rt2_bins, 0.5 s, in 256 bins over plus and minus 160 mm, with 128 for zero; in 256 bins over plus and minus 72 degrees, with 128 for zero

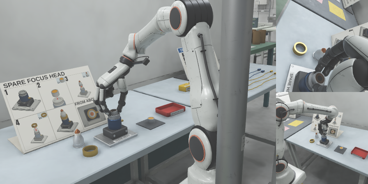R 573 -69 129, 0 0 -100, 38 92 -1, 28, tips 22 43 175, 33 91 177, 9 94 178, -14 57 91, -30 55 81. Base. Camera -292 634 543, 68 -67 -30, -71 -70 -5

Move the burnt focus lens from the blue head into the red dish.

0 129 127 144 128 128 128 236 128 130 128 128 126 128 127 126 128 128 129 123 128 130 124 128 128 128
